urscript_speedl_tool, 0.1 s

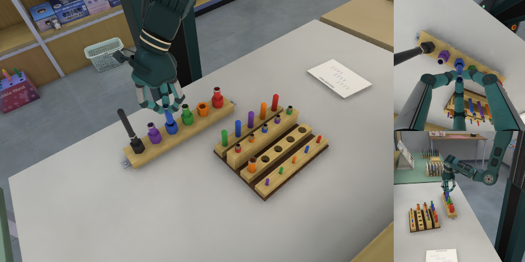R -125 427 440, 0 100 0, 84 0 55, 11, tips 0 -13 152, 12 7 152, -13 7 152. Camera 546, -9 77 64, 99 11 0

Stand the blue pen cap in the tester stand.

speedl(in_tool([0.003, -0.006, 0.017, 0.00, 0.00, 0.00]), a=5)
rq_move(255)
set_thumb([0.000, 0.000, 0.000])
set_index([0.000, 0.000, 0.000])
set_middle([0.000, 0.000, 0.000])
